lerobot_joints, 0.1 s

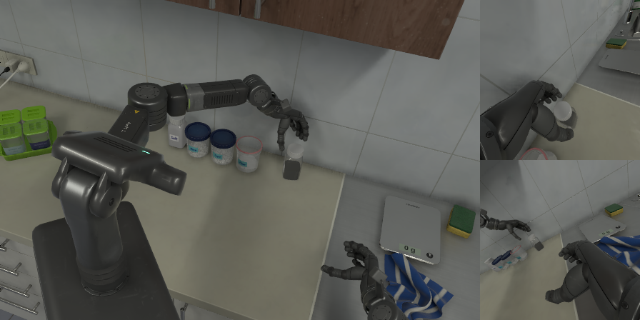R joints 48 25 -49 82 -85 42 -155, 528 39 136, -31 85 -42, 94 34 0, 80, tips 15 -1 124, 21 94 125, 4 94 125, -12 95 122, -27 92 108. L joints 89 57 -92 62 97 -46 19, 631 430 160, 7 -31 -95, -98 -18 -1, 72, tips 14 -3 124, 22 -90 126, 4 -90 125, -13 -91 122, -28 -92 108. Torso joints 336. Camera -18 -394 1030, 36 64 -68, 90 -44 7
{"right_j1.pos": 47.7, "right_j2.pos": 24.8, "right_j3.pos": -49.2, "right_j4.pos": 81.5, "right_j5.pos": -85.0, "right_j6.pos": 42.2, "right_j7.pos": -155.0, "right_grip.pos": 83, "right_thumb_x.pos": 14.8, "right_thumb_y.pos": -0.8, "right_thumb_z.pos": 124.0, "right_index_x.pos": 20.6, "right_index_y.pos": 94.0, "right_index_z.pos": 125.3, "right_middle_x.pos": 4.0, "right_middle_y.pos": 94.4, "right_middle_z.pos": 125.2, "right_ring_x.pos": -12.5, "right_ring_y.pos": 94.6, "right_ring_z.pos": 121.9, "right_little_x.pos": -27.1, "right_little_y.pos": 92.4, "right_little_z.pos": 108.0, "left_j1.pos": 88.9, "left_j2.pos": 57.5, "left_j3.pos": -91.7, "left_j4.pos": 62.4, "left_j5.pos": 96.9, "left_j6.pos": -45.5, "left_j7.pos": 18.7, "left_grip.pos": 75, "left_thumb_x.pos": 14.5, "left_thumb_y.pos": -3.1, "left_thumb_z.pos": 124.5, "left_index_x.pos": 21.5, "left_index_y.pos": -89.5, "left_index_z.pos": 126.0, "left_middle_x.pos": 3.9, "left_middle_y.pos": -90.0, "left_middle_z.pos": 125.5, "left_ring_x.pos": -12.7, "left_ring_y.pos": -90.9, "left_ring_z.pos": 121.5, "left_little_x.pos": -27.7, "left_little_y.pos": -91.7, "left_little_z.pos": 108.3, "t1.pos": 336.3}

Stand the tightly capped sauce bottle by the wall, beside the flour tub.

{"right_j1.pos": 47.5, "right_j2.pos": 24.7, "right_j3.pos": -49.2, "right_j4.pos": 81.3, "right_j5.pos": -84.9, "right_j6.pos": 42.1, "right_j7.pos": -155.4, "right_grip.pos": 83, "right_thumb_x.pos": 14.6, "right_thumb_y.pos": -0.8, "right_thumb_z.pos": 123.9, "right_index_x.pos": 20.6, "right_index_y.pos": 93.8, "right_index_z.pos": 125.3, "right_middle_x.pos": 4.0, "right_middle_y.pos": 94.5, "right_middle_z.pos": 125.2, "right_ring_x.pos": -12.4, "right_ring_y.pos": 95.2, "right_ring_z.pos": 121.8, "right_little_x.pos": -27.8, "right_little_y.pos": 95.7, "right_little_z.pos": 106.5, "left_j1.pos": 93.8, "left_j2.pos": 65.1, "left_j3.pos": -94.9, "left_j4.pos": 77.0, "left_j5.pos": 91.8, "left_j6.pos": -46.9, "left_j7.pos": 28.3, "left_grip.pos": 75, "left_thumb_x.pos": 14.6, "left_thumb_y.pos": -3.0, "left_thumb_z.pos": 124.4, "left_index_x.pos": 21.5, "left_index_y.pos": -89.7, "left_index_z.pos": 126.0, "left_middle_x.pos": 3.9, "left_middle_y.pos": -90.0, "left_middle_z.pos": 125.5, "left_ring_x.pos": -12.6, "left_ring_y.pos": -90.7, "left_ring_z.pos": 121.5, "left_little_x.pos": -27.7, "left_little_y.pos": -92.2, "left_little_z.pos": 108.1, "t1.pos": 338.0}
